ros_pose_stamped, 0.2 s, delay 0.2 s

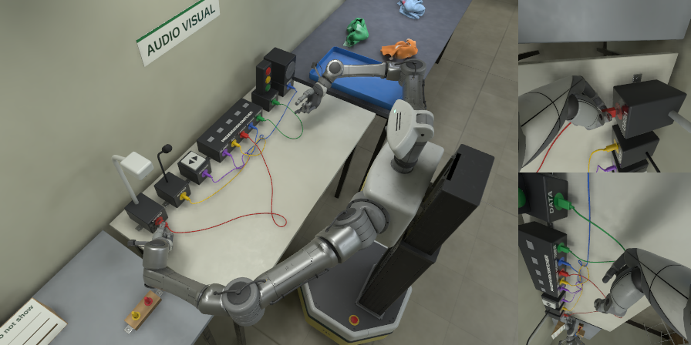R 563 -270 161, 30 95 -8, -3 -7 -100, 22, tips 14 24 134, 16 78 135, 7 47 80, -11 44 71. L 708 476 50, 59 -79 -17, 1 -20 98, 0, tips 19 -50 133, 16 -71 136, 7 -49 68, -11 -47 60. Base. Camera 51 802 1206, 34 -51 -79, -83 -56 0
right_pose: {position: {x: 0.5630, y: -0.2701, z: 0.1612}, orientation: {x: -0.725, y: 0.114, z: -0.101, w: 0.672}}
right_gripper: {position: 0.0221}
right_thumb: {thumb_x: 0.0142, thumb_y: 0.0238, thumb_z: 0.1339}
right_index: {index_x: 0.0164, index_y: 0.0775, index_z: 0.1354}
right_middle: {middle_x: 0.0070, middle_y: 0.0465, middle_z: 0.0798}
right_ring: {ring_x: -0.0107, ring_y: 0.0435, ring_z: 0.0714}
left_pose: {position: {x: 0.7082, y: 0.4757, z: 0.0502}, orientation: {x: 0.739, y: 0.197, z: 0.236, w: 0.599}}
left_gripper: {position: 0.0000}
left_thumb: {thumb_x: 0.0185, thumb_y: -0.0499, thumb_z: 0.1331}
left_index: {index_x: 0.0162, index_y: -0.0707, index_z: 0.1358}
left_middle: {middle_x: 0.0071, middle_y: -0.0487, middle_z: 0.0675}
left_ring: {ring_x: -0.0108, ring_y: -0.0470, ring_z: 0.0603}
base: {forward: 0.0000, left: 0.0000, turn_left: 0.000}

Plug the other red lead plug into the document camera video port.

right_pose: {position: {x: 0.5632, y: -0.2700, z: 0.1610}, orientation: {x: -0.725, y: 0.114, z: -0.101, w: 0.672}}
right_gripper: {position: 0.0219}
right_thumb: {thumb_x: 0.0145, thumb_y: 0.0233, thumb_z: 0.1339}
right_index: {index_x: 0.0162, index_y: 0.0778, index_z: 0.1354}
right_middle: {middle_x: 0.0070, middle_y: 0.0466, middle_z: 0.0799}
right_ring: {ring_x: -0.0107, ring_y: 0.0435, ring_z: 0.0715}
left_pose: {position: {x: 0.7119, y: 0.4757, z: 0.0501}, orientation: {x: 0.739, y: 0.198, z: 0.236, w: 0.599}}
left_thumb: {thumb_x: 0.0235, thumb_y: -0.0889, thumb_z: 0.1081}
left_index: {index_x: 0.0251, index_y: -0.0258, index_z: 0.1119}
left_middle: {middle_x: 0.0071, middle_y: -0.0484, middle_z: 0.0682}
left_ring: {ring_x: -0.0108, ring_y: -0.0471, ring_z: 0.0603}
